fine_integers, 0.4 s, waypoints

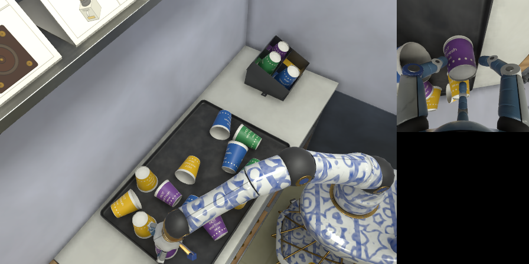R 674 256 77, 33 -1 -94, 81 51 28, 67, tips 0 -41 146, 37 21 147, -36 21 146. Base. Camera 439 492 1111, 16 -54 -83, -98 -17 -7
67438,25640,7666,14037,24591,2257,6749,0,-4104,14620,3664,2099,14667,-3634,2100,14643,0,0,0

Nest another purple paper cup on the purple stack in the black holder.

67426,25656,6392,14030,24583,2284,4439,0,-3588,14611,3016,1750,14636,-3033,1747,14612,6,8,-1
